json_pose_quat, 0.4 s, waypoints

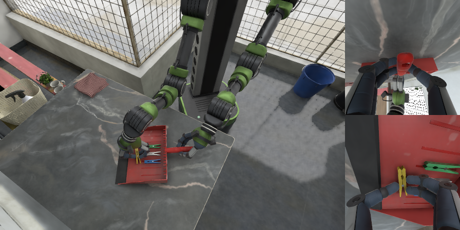R 581 -608 8, 20 9 -98, -7 99 8, 12, tips 0 -15 128, 12 15 130, -12 13 130. L 607 -417 50, 0 -66 -75, 97 -19 17, 17, tips 0 17 145, 12 -18 146, -12 -16 146. Camera 874 -507 767, -52 11 -84, 22 98 -1
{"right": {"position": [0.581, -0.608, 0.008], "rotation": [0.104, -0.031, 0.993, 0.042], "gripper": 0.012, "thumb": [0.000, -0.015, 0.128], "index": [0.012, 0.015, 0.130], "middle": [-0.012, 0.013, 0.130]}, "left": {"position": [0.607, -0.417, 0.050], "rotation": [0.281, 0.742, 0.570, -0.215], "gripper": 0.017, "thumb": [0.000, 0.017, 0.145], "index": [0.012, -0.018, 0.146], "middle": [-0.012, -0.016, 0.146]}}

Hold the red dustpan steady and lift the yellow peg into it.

{"right": {"position": [0.581, -0.609, 0.008], "gripper": 0.021, "thumb": [0.000, -0.019, 0.129], "index": [0.012, 0.018, 0.131], "middle": [-0.012, 0.018, 0.130]}, "left": {"gripper": 0.002, "thumb": [0.000, 0.007, 0.141], "index": [0.012, -0.008, 0.143], "middle": [-0.012, -0.007, 0.143]}}
